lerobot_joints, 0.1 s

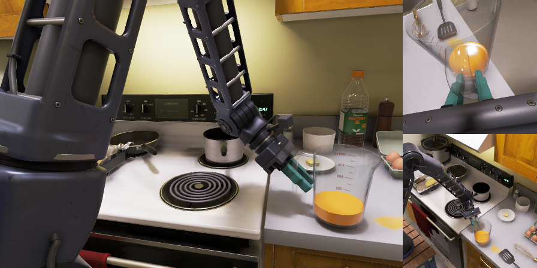R joints 27 20 10 129 -71 58 -37, 591 -403 78, -19 -74 -65, -97 25 0, 22. Camera -35 -348 394, 91 28 -30, 27 -96 -5
{"j1.pos": 26.6, "j2.pos": 20.1, "j3.pos": 10.0, "j4.pos": 129.4, "j5.pos": -70.7, "j6.pos": 57.7, "j7.pos": -37.3, "grip.pos": 20}

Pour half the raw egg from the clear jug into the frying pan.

{"j1.pos": 26.4, "j2.pos": 19.7, "j3.pos": 10.0, "j4.pos": 129.3, "j5.pos": -70.7, "j6.pos": 58.3, "j7.pos": -37.6, "grip.pos": 0}
